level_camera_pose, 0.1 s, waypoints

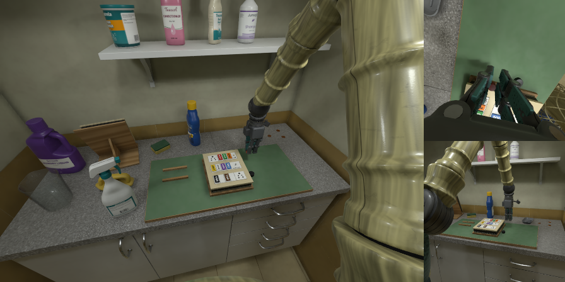R 194 548 642, 0 100 -1, 21 -1 -98, 15. Base. Head -15 38. Camera 658, 0 61 79, 100 0 0
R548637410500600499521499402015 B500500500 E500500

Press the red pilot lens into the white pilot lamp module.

R532638411499600499520499402007 B500500501 E501500
